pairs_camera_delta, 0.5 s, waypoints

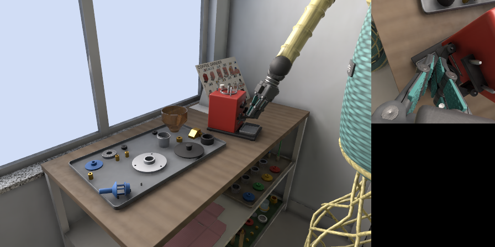R 308 -46 1128, -41 85 32, -28 -45 85, 8. Base. Camera 1327, 1 -91 -42

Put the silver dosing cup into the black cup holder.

position x=+1 y=-15 z=-6 rotation rx=+0.1 ry=-0.1 rz=+0.0 grip=+10
